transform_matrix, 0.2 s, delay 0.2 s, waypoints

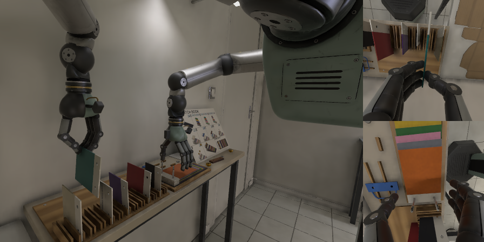R 487 -31 903, -1 1 -100, -100 -2 1, 109, tips 0 -64 145, 23 62 147, 0 62 147, -23 62 147. L 534 299 1014, 0 -1 -100, -2 100 -1, 0, tips 0 9 144, 23 -6 146, 0 -6 146, -23 -7 146. Base. Camera 28 496 1166, 63 -77 -14, -77 -64 5
right matrix: 0.016 -1.000 -0.007 0.487 -1.000 -0.016 0.008 -0.031 -0.008 0.007 -1.000 0.903; gripper: 0.109; thumb: 0.000 -0.064 0.145; index: 0.023 0.062 0.147; middle: 0.000 0.062 0.147; ring: -0.023 0.062 0.147
left matrix: -1.000 -0.019 0.001 0.534 -0.019 1.000 -0.010 0.299 -0.001 -0.010 -1.000 1.014; gripper: 0.000; thumb: 0.000 0.009 0.144; index: 0.023 -0.006 0.146; middle: 0.000 -0.006 0.146; ring: -0.023 -0.007 0.146
base: 0.000 0.000 0.000

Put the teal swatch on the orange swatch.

right matrix: 0.016 -1.000 -0.007 0.487 -1.000 -0.016 0.008 -0.031 -0.008 0.007 -1.000 0.902; index: 0.023 0.062 0.146; middle: 0.000 0.062 0.146; ring: -0.023 0.061 0.147
left matrix: -1.000 -0.010 0.001 0.534 -0.010 1.000 -0.012 0.296 -0.001 -0.012 -1.000 1.049; thumb: 0.000 -0.013 0.132; index: 0.023 0.008 0.140; middle: 0.000 0.004 0.141; ring: -0.023 0.005 0.141
